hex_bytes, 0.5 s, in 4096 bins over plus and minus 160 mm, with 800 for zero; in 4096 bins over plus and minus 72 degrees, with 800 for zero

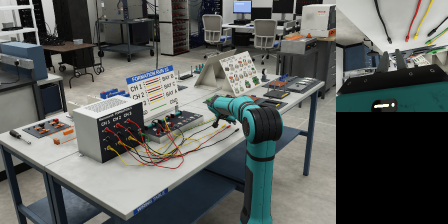R 326 723 1725, 45 68 57, -78 0 62, 20. Camera 795, -2 35 94, 100 5 0

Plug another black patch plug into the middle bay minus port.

8727DE87F7FC7F97FFD27
